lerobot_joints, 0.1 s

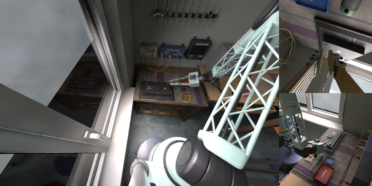R joints 30 64 107 65 63 -5, 704 -69 112, 14 85 -50, -97 3 -22, 18. Torso joints 211. Camera 50 217 882, 54 5 -84, 9 -100 0
{"j1.pos": 29.7, "j2.pos": 63.9, "j3.pos": 107.2, "j4.pos": 65.2, "j5.pos": 63.3, "j6.pos": -5.4, "grip.pos": 10, "t1.pos": 210.8}

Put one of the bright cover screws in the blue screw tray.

{"j1.pos": 31.5, "j2.pos": 66.4, "j3.pos": 114.3, "j4.pos": 81.5, "j5.pos": 66.0, "j6.pos": -6.2, "grip.pos": 10, "t1.pos": 210.8}
